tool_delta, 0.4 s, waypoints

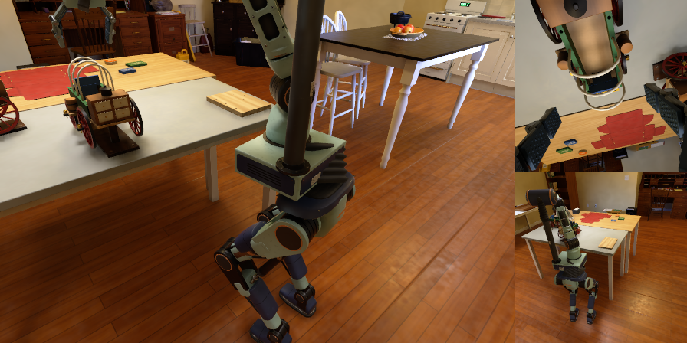R -492 179 960, -33 86 38, -76 0 -65, 116. Base. Camera 1320, 2 54 84, 100 -3 0

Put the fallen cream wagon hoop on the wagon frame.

R493500505500500500500 B500500500
